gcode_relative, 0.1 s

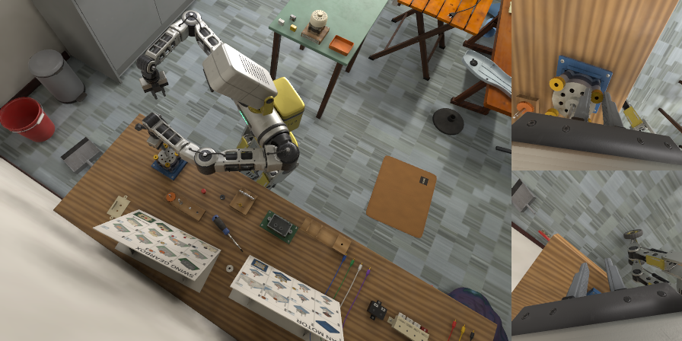R 358 -386 162, 0 0 -100, -100 7 0, 30. L 439 -164 100, 0 0 -100, -82 -57 0, 21. Base. Camera 407 579 1394, -20 -31 -93, -88 48 3

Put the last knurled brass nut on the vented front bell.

T2 G91 G1 X0.0 Y0.0 Z0.0 A0.0 B0.0 C0.0 S35.6
